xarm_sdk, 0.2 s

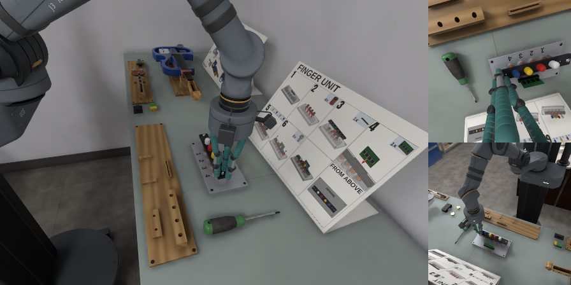R 589 -167 65, 0 0 -100, -50 87 0, 19. Base. Camera 405 -547 493, 29 73 -62, 95 -30 8
arm.set_servo_cartesian([588.6, -166.7, 64.9, 179.9, -0.1, -150.1])
arm.set_gripper_position(125)
base.move(0.0, 0.0, 0.0)

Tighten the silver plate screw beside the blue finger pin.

arm.set_servo_cartesian([587.4, -165.9, 64.9, 179.5, 0.1, -120.1])
base.move(0.0, 0.1, 0.0)
